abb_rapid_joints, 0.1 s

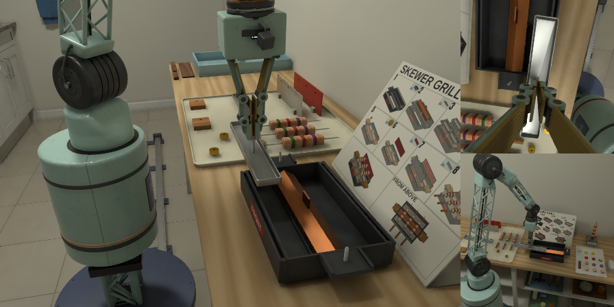R joints 40 10 134 3 36 48, 391 -293 159, 1 3 -100, -100 1 -1, 3. Torso joints 16. Base. Camera 206 -1027 482, 16 88 -45, 98 -20 -3
MoveAbsJ [40.4,10.3,134.4,3.0,35.9,48.0], vmax, fine, tool0;
g_MoveTo 3.1;
Set_torso [16.2];
Set_base [0.0,0.0,0.0];

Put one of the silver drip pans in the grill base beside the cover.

MoveAbsJ [44.6,13.3,130.0,-0.2,36.8,46.4], vmax, fine, tool0;
g_MoveTo 0.0;
